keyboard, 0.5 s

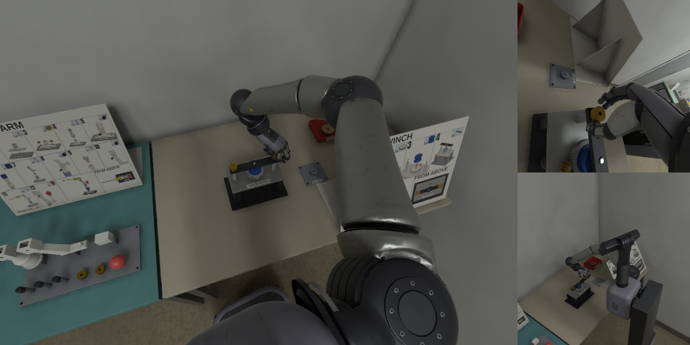R 52 572 430, 0 100 2, 87 1 -49, 38, tips 12 14 104, 20 65 105, 5 64 105, -9 34 55. Base. Head -24 57. Camera 743, 0 84 54, 100 0 0

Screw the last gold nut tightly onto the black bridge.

> s1 q58
